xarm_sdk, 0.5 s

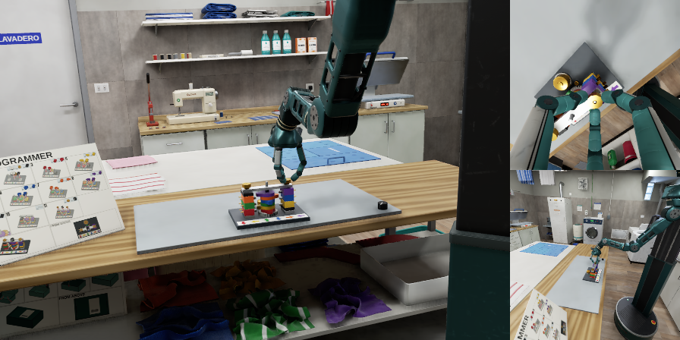R 446 -378 133, 1 -1 -100, -86 51 -1, 25, tips 0 -22 152, 18 10 152, -18 10 152. Base. Camera -144 789 473, 50 -83 -23, -86 -50 -5
arm.set_servo_cartesian([446.4, -378.4, 133.3, -179.4, -0.3, -120.4])
arm.set_gripper_position(145)
arm.move_thumb(0.0, -21.7, 152.3)
arm.move_index(17.6, 10.2, 151.9)
arm.move_middle(-17.9, 10.3, 151.8)
base.move(0.0, 0.0, 0.0)

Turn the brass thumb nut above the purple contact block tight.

arm.set_servo_cartesian([445.4, -378.1, 132.2, -180.4, -0.3, -72.2])
arm.set_gripper_position(200)
arm.move_thumb(0.0, -24.8, 152.3)
arm.move_index(22.1, 12.9, 152.3)
arm.move_middle(-21.9, 13.3, 151.9)
base.move(-0.1, 0.0, 0.0)
